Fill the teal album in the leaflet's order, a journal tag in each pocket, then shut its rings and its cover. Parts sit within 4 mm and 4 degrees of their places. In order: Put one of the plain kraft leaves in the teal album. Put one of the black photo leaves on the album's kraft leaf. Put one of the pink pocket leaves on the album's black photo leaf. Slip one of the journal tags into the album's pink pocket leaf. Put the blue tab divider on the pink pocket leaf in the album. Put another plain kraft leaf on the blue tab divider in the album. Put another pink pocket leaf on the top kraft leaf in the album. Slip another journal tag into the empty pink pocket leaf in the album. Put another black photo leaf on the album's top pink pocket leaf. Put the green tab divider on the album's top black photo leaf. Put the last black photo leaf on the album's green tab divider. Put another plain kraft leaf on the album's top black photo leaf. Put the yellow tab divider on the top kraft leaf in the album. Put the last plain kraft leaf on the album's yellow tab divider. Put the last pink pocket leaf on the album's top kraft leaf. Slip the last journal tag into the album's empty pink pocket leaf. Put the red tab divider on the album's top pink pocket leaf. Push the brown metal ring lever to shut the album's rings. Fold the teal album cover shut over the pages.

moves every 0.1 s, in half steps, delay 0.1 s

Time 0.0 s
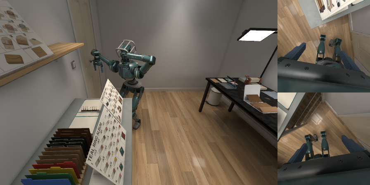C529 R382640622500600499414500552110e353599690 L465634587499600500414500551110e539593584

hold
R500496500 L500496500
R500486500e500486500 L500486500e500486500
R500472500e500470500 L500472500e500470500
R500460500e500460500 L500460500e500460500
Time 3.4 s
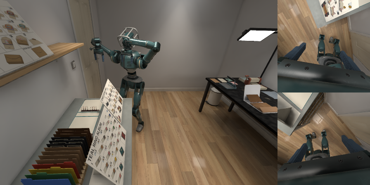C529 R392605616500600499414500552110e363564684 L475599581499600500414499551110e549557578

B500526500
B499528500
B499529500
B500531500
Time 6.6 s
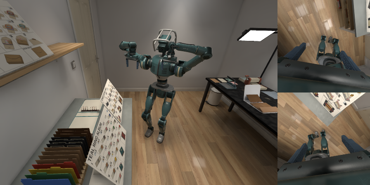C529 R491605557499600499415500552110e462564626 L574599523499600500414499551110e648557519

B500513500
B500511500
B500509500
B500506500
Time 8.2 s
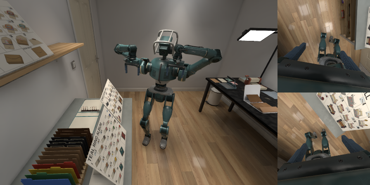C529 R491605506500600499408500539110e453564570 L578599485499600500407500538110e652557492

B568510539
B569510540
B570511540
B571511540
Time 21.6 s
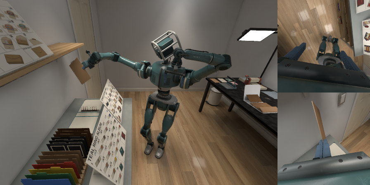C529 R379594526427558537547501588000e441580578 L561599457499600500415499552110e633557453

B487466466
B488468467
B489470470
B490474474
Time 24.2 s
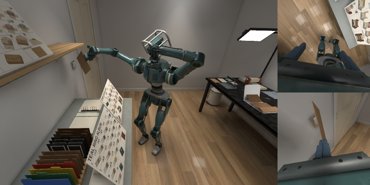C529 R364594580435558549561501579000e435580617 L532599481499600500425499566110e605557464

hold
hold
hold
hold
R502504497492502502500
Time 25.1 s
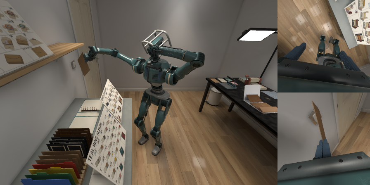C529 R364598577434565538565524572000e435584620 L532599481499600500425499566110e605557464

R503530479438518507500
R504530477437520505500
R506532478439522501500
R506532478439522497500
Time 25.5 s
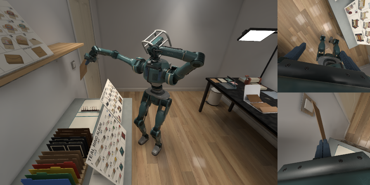C529 R365605573435575514572554544000e435590626 L532599481499600500425499566110e605557464

R507534476439524494500
R507542476441524491500
R506550478442524489500
R506558478442526484500
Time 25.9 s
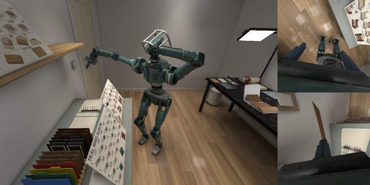C529 R367614568441580490580560504000e436597633 L532599481499600500425499566110e605557464

R509562477442526480500
R509560477444526477500
R509560477445524475500
R509560477447524471500
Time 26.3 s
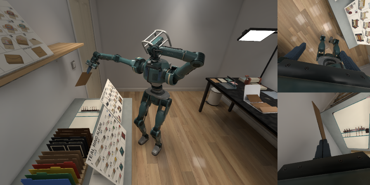C529 R368627562451580466586538466000e439605639 L532599481499600500425499566110e605557464

R509560480449524468500
R509558480451524464500
R509558480452524463500
R510558478454522459500
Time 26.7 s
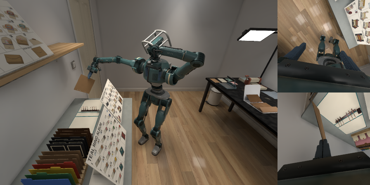C529 R370640558463574444582498443000e442609643 L532599481499600500425499566110e605557464

R509558480456520456500
R510558478458518452500
R512556479459516451500
R512554479462514450500
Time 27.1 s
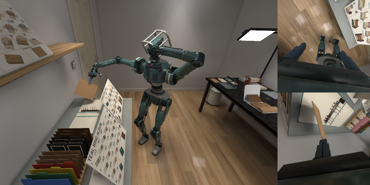C529 R372652553479564426565453441000e441610642 L532599481499600500425499566110e605557464

R511554481464514447500
R511554481468512444500
R510554483469510442500
R508550482472508444500e469512447
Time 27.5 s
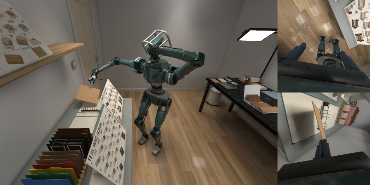C529 R375665550496550413533419452000e436611635 L532599481499600500425499566110e605557464

R507544483477506449500e471516443
R505530487481504461500
R505520491487504474500
R503510495494502487500
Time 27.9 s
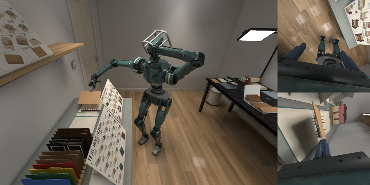C529 R376672547506537407505407463000e432614625 L532599481499600500425499566110e605557464

hold
hold
hold
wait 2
R501500503
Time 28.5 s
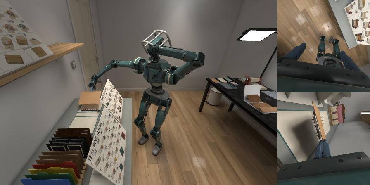C529 R376673547507536407503407464000e432615625 L532599481499600500425499566110e605557464

hold
hold
hold
R501504498
R505508496500502500500
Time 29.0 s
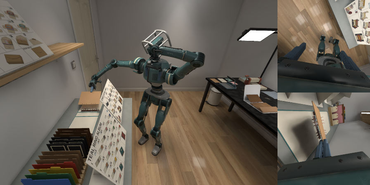C529 R376673547507536407503407464000e432615625 L532599481499600500425499566110e605557464

R510512492
R511516490498504499500
R508518491
R503520495
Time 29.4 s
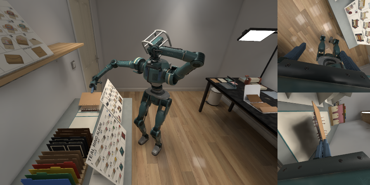C529 R378676545505535407502406465000e432616625 L532599481499600500425499566110e605557464

R502520497
R501522498
R499524497
R499528497
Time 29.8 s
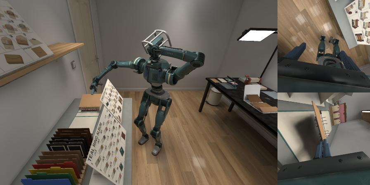C529 R378681544505535407502406465000e431618622 L532599481499600500425499566110e605557464

R500530500
R500528500
R500522500
R500516500
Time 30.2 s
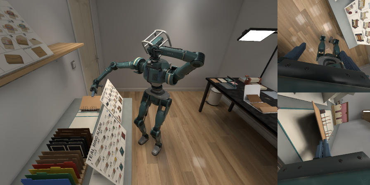C529 R378687544505535407502406465000e430622619 L532599481499600500425499566110e605557464

hold
hold
hold
R500500500500500500512
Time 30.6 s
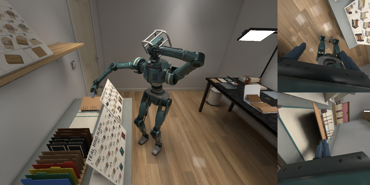C529 R378688544505535407502406465000e430623619 L532599481499600500425499566110e605557464

R500500500
hold
hold
R500504500502500501500
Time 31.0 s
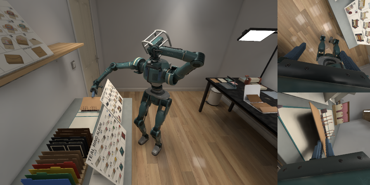C529 R378688544505535407502406465012e430623619 L532599481499600500425499566110e605557464

R501512503504500500500
R500522507509500501500
R498534511512500500500
R499536518512500500500
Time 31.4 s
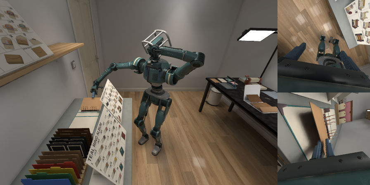C529 R378693545505541409502409459012e430623618 L532599481499600500425499566110e605557464

R500528528511500502500
R498510536
R498488538
R500464532
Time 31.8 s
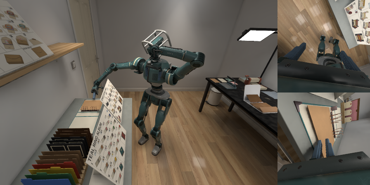C529 R378695552504545411503411455012e431623620 L532599481499600500425499566110e605557464

R499442522
R501432514503496506500
R501434514509488517500
R502444517513480529500
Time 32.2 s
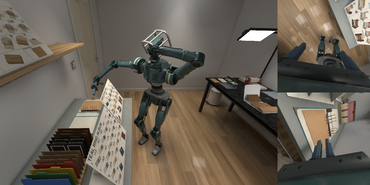C529 R378682556505548412510412453012e434615630 L532599481499600500425499566110e605557464

R501456522520474542500
R504466525522468545500
R503468527523464548500
R503470527524462546500
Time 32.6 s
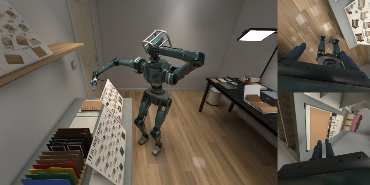C529 R378673562505562422548430447012e438611637 L532599481499600500425499566110e605557464

R503468527524460546500
R503468527525456545500
R503470530525454540500
R503470530526452538500
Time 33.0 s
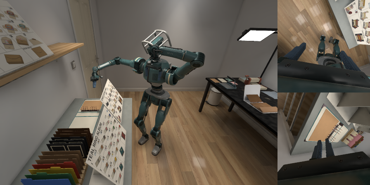C529 R379666568504577436582461458012e440610641 L532599481499600500425499566110e605557464

R503468530525450536500
R502466529525450533500
R502466529524448530500
R502468529525446529500
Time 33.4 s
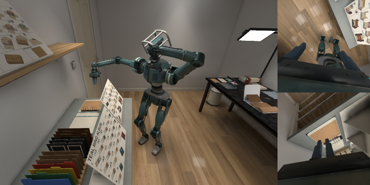C529 R379659574503588453599490488012e441609641 L532599481499600500425499566110e605557464

R502466529524446526500
R503466530526444522500
R502466529526442520500
R502466529525442517500
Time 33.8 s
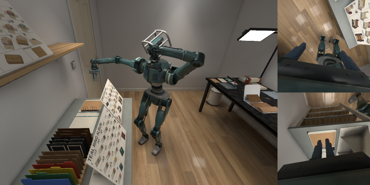C529 R380652581502596472595507530012e440608640 L532599481499600500425499566110e605557464

R503464530525442512500
R504464528526442511500
R503468527524444510500e494482487
R501472522520454505500e495482488
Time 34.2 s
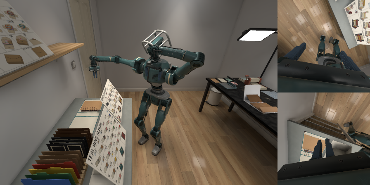C529 R381644587501600491573505568012e438605637 L532598481499600500425499566110e605557464

R500480516514466504500e497490494
R498490511508482502500e499498497
R500496504504492500500e499496497
hold
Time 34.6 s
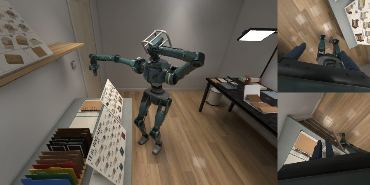C529 R380641590499600499561501579012e438604636 L532599481499600500425499566110e605557464

hold
hold
B503502505
B511509519
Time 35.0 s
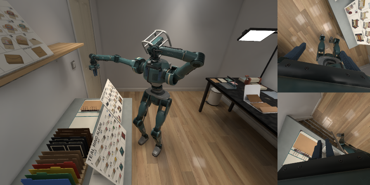C529 R380641589500600499560501580012e437604635 L533598481499600500424500566110e605557464

B520518538
B526524550
B527525551
B522520540
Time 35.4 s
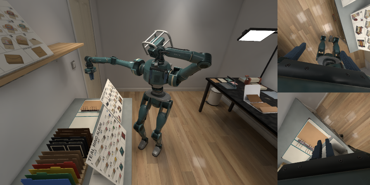C529 R379641551500600499549501587012e430603606 L545599464499600500417499555110e619557458

B513511523
B506504511
B509503514
B518506527
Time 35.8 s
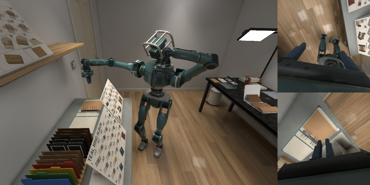C529 R380641537500600499545501589012e427604593 L550598460499600499414500550110e624557456

B529511543
B537515555
B544518565
B547520570
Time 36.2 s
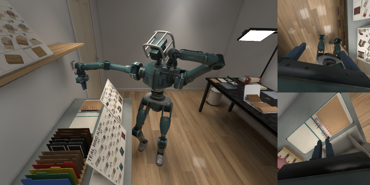C529 R382641493500600499530501595012e419604557 L561599443499600500407500536110e635557452

B549521574
B548521572
B546520569
B541518562
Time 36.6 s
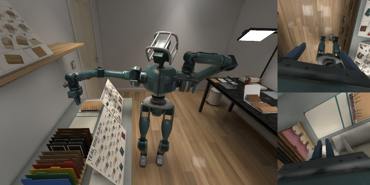C529 R396641434500600499509501600012e419603504 L582599424499600500401499515110e652557449

B534514553
B527511541
B518507527
B508503512
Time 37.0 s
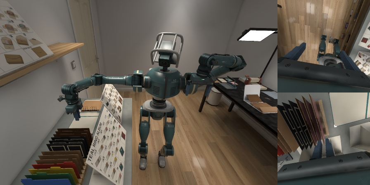C529 R410641401500600500496500600012e424603474 L596599415499600500400499502110e662557449

hold
hold
hold
hold
